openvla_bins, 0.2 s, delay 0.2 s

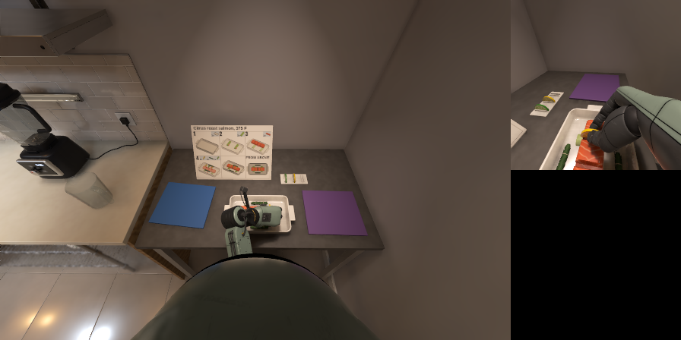R 67 176 861, 6 8 100, 99 13 -7, 0, tips 19 45 149, 22 65 151, 8 54 76, -14 51 67. Base. Head 0 50. Camera 1724, 0 -64 -77

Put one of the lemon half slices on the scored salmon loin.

128 131 132 128 128 128 1 128 128 128 128 128 128 128 128 128 128 128 128 128 128 128 128 128
